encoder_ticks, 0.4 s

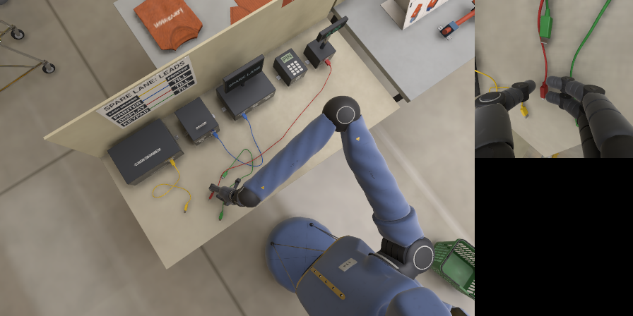R joints 109 16 -112 115 -57 -12 -10, 717 123 37, 34 24 -91, -89 -24 -39, 19, tips 0 -46 177, 15 -4 167, -15 -4 167. Torso joints 572. Base. Camera 633 99 1339, 12 -12 -99, -69 -72 1
3288,2230,777,3353,1404,1912,1939,19,0,-46,177,15,-4,167,-15,-4,167,572,0,0,2048

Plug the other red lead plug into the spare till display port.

3284,2208,770,3340,1411,1908,1946,20,0,-46,177,15,-4,167,-15,-4,167,571,0,0,2048
